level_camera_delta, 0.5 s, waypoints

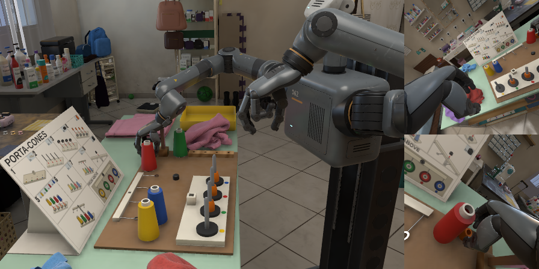R -217 572 1253, -2 100 1, -98 -2 22, 30, tips 17 23 123, 26 69 125, 6 70 124, -13 40 67. L 124 282 750, 0 100 0, 100 0 8, 34, tips 17 -21 124, 26 -72 124, 6 -73 125, -13 -40 66. Camera 623, -1 37 93, 100 3 0

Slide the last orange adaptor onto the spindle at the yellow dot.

R500520500500500500475t500504500i499491500m500491500r500500499 L500500500499501500500t500500500i500500500m500500500r500500500
